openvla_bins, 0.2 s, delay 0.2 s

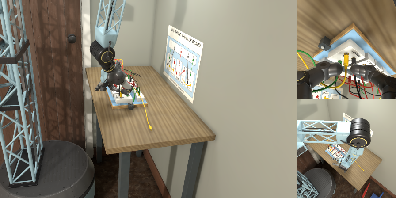R -140 -37 1255, 18 57 80, -88 -26 38, 14, tips 0 -20 158, 30 123 158, 0 18 160, -30 125 157. Camera 616, 8 -89 -44

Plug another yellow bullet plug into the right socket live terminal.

128 128 128 128 128 128 24 128 128 128 128 128 128 128 128 128 128 128 128
